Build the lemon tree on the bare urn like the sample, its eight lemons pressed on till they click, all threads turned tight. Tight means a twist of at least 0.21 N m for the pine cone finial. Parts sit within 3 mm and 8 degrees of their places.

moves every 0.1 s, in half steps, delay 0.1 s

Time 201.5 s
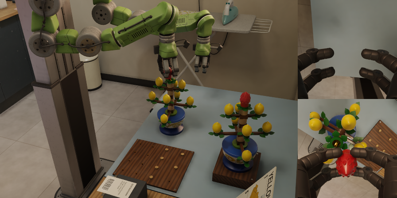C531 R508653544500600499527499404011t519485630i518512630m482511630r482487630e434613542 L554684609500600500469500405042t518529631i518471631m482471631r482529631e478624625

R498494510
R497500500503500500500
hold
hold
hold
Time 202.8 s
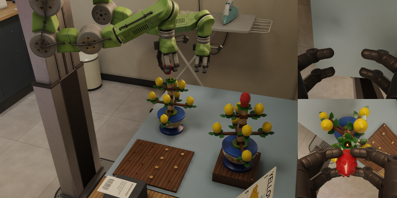C531 R508652548500600500531500405011t519485630i518512630m482511630r482487630e434611543 L554684609500600500469500405042t518529631i518471631m482471631r482529631e478624625

R513518502
R510520502499500499500
R504514501
R500512500
R497512500
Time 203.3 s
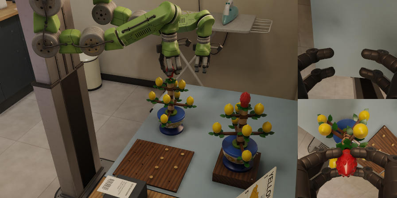C531 R511656548500600500531499405011t519485630i518512630m482511630r482487630e436614544 L554684609500600500469500405042t518529631i518471631m482471631r482529631e478624625

R494514500
R496512499
R499508499
hold
R497500500i500497499
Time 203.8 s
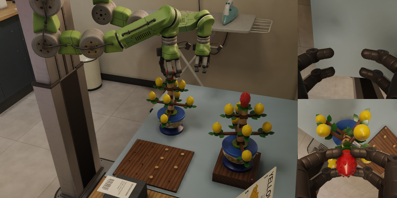C531 R511659548501600500531499405011t519485630i518512630m482511630r482487630e436616543 L554684609500600500469500405042t518529631i518471631m482471631r482529631e478624625

hold
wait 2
R497500500500506500500
R497500500500542500500
R499500501501582501500
R499500501500602500500
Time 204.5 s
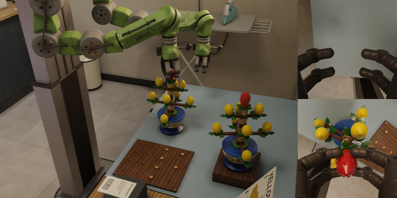C531 R511659548500600500510500400011t519486630i518512630m482511630r482487630e436617544 L554684609500600500469500405042t518529631i518471631m482471631r482529631e478624625

R497500500500604500500
R499500499500604500500
R500500500500604500500
R500500500500604500500
R499500499500604500500
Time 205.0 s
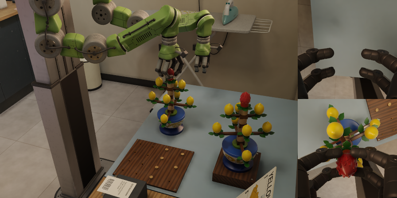C531 R511659548500600500423500436010t519486630i518512630m482511630r482488630e438621544 L553684609500600500469500405042t518529631i518471631m482471631r482529631e478624625

R499500499500604500500
R499500499500604500500
R499500499501604501500
R499500499501604501500
R499500499500604500500
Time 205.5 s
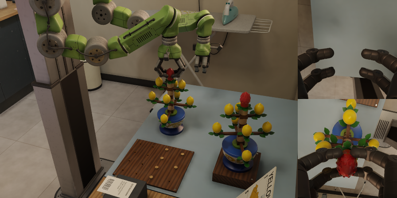C531 R511659549500600500404500528010t519486630i518512630m482512630r482488630e439624544 L554684609500600500469500405042t518529631i518471631m482471631r482529631e478624625

R499500496500604500500
R497500497500602500500
R497500497500602500500
R497500497500604500500
R497498497500604500500
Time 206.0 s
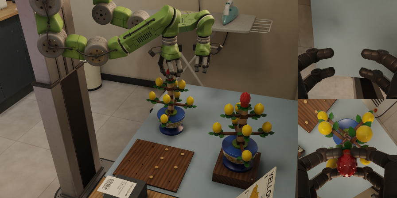C531 R511659549500600500469500595010t519486630i518512630m482512630r482488630e439625544 L554684609500600500469500405042t518529631i518471631m482471631r482529631e478624625

R497498497500604500500
R497500497500604500500
R497500497501604499500
R496498499501604499500
R496498499501604501500
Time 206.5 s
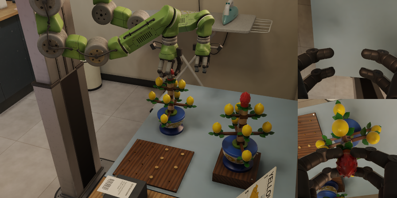C531 R511659549501600500561500579010t519486630i518512630m482512630r482488630e439625544 L554684609500600500469500405042t518529631i518471631m482471631r482529631e478624625

R496500499501604501500i500496498
R496498499500604500500
R496498499499604499500
R496498499499604499500
R496498499501604499500
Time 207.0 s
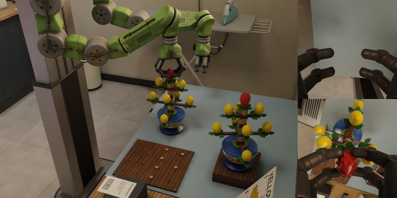C531 R511659548500600499600500494010t519486630i518512630m482512630r482488630e439624544 L554684609500600500469500405042t518529631i518471631m482471631r482529631e478624625

R497498500501604499500
R497498500500596500500
R497498500500560500500
hold
hold
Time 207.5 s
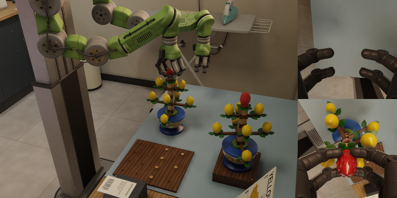C531 R511659548500600500568500427010t519486630i518512630m482512630r482488630e439624544 L554684609500600500469500405042t518529631i518471631m482471631r482529631e478624625

R497498500500500500500
hold
Ri500497499m500497499r500503498
R497500500t500501500i500499500m500499500r500501500
Rt500499500i500501500m500501500r500499500
Rt500498500r500499500
Rt500498500i500502500m500502500r500498500
Rt500497500i500503500m500503500r500497500
Rt500496500i500506500m500507500r500494500
R497500500i500506500m500507500r500494500
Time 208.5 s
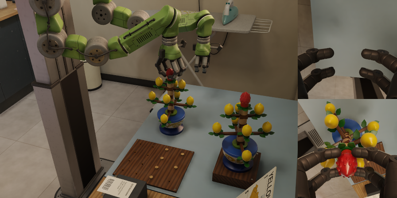C531 R511659548500600500568500427016t519483630i518515630m482515630r482485630e439625544 L554684609500600500469500405042t518529631i518471631m482471631r482529631e478624625

Rm500504500
Ri500502500r500499500
R497498500500494500500t500500501
R497498500500456500500
R496498499500414500500i500499500
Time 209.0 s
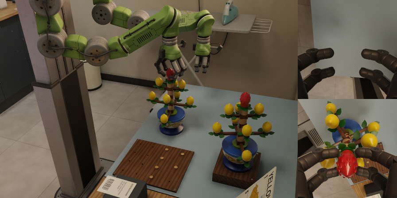C531 R511659548500600500573500431024t519480630i518520630m482520631r482480630e439625544 L554684609500600500469500405042t518529631i518471631m482471631r482529631e478624625

R496498499500394500500
R497498500501392499500
R497500500501392499500
R499500499500392500500
R499500499500392500500
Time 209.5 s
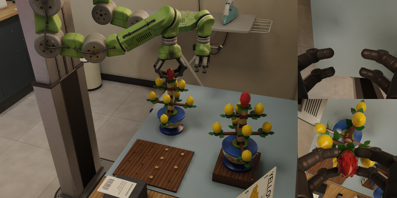C531 R511659548500600500597500522023t519480631i518519630m482520631r482481630e437621544 L554684609500600500469500405042t518529631i518471631m482471631r482529631e478624625

R497498500500392500500
R496498499500392500500
R497498500500392500500
R497498500500392500500
R497498500500392500500
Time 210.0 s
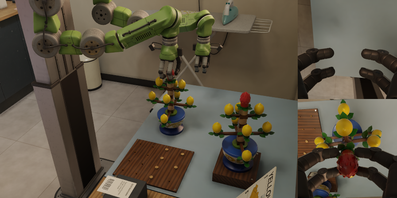C531 R511659548500600500532500595023t519480631i518519630m482520631r482481630e436616543 L554684609500600500469500405042t518529631i518471631m482471631r482529631e478624625

R497500500500392500500e500490500
R497500500501392499500e501500499
R496498499501392499500e501502499
R496498499500392500500e503500500
R497498500499392499500e504500501
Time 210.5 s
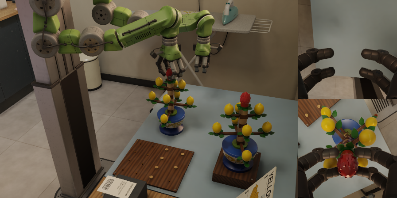C531 R511659548500600501436499577023t519480631i518519630m482520631r482481630e436614543 L554684609500600500469500405042t518529631i518471631m482471631r482529631e478624625

R497500500500392500500e503500500
R497500500500390500500e503500500
R499498499500392500500e503500500
R497498500500392500500
R497498500500392500500e500500500 Le503498500
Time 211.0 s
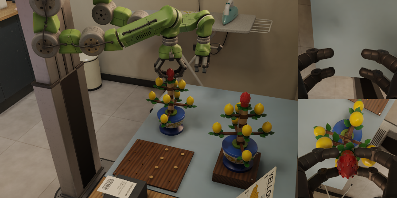C531 R511659548499600500401499486023t519480631i518519630m482520631r482481630e436613543 L554684609500600500469500405042t518529631i518471631m482471631r482529631e478624625

R497500500501392499500e501506499
R497498500501392499500e501504499
R496498499500390500500e500498500
R496498499500390500500t500503500i500498501m500497500r500502501e503500500
R497500500500392500500t500505500i500496501m500495500r500504501e503502500
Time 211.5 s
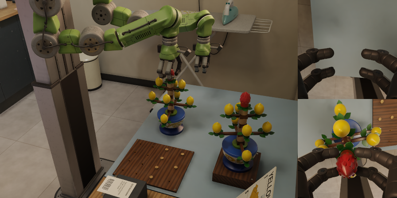C531 R511659548499600500460499408023t519480631i518519630m482520631r482481630e436613544 L554684609500600500469500405042t518529631i518471631m482471631r482529631e478623625

R499500499500400500500i500495500m500495500r500505500
R497498500501436499500t500504500i500495500m500495500r500505500
R497498500501484499500t500503500i500495500m500495500r500505500
R497498500500542500500t500498500i500498500m500498500r500501500
R499498499500586500500t500500499i500497498m500497498r500503498
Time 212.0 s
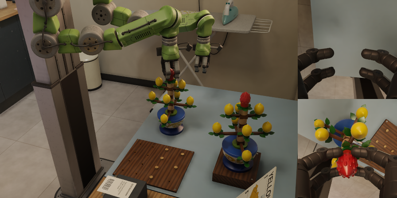C531 R511659548500600500512500401011t519486631i518513631m482514631r482486631e435613543 L554684609500600500469500405042t518529631i518471631m482471631r482529631e478624625

R499500499500606500500t500502497i500495496m500495496r500505496
R497498500500610500500i500495496r500506496
R497498500500608500500
R499496499500608500500i500496498m500496498
R499496499500608500500t500503500i500495498m500494498r500506498e506504500
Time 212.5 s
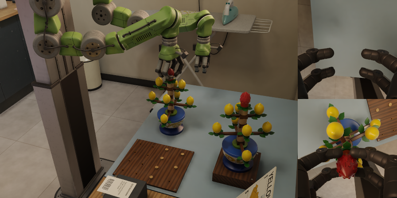C531 R511660548500600500424500435010t519486629i518512629m482512629r482487630e437618543 L554684609500600500469500405042t518529631i518471631m482471631r482529631e478624625

R499496499499610501500e503494500
R499496499499610501500i500494498e503494500
R499498499499608499500r500507497e503500500
R499498499499608499500m500493497
R499498499500608500500e506502500
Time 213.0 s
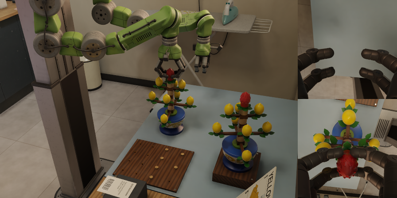C531 R511659549500600500405500531009t519487630i518512630m482512630r482488630e437619544 L554684609500600500469500405042t518529631i518471631m482471631r482529631e478623625

R499498499501610501500e501490499 Le503498500
R497498497500610500500r500506497e503494500
R497498497500608500500e503502500
R497498497500608500500e503502500
R497498497500610500500e503500500
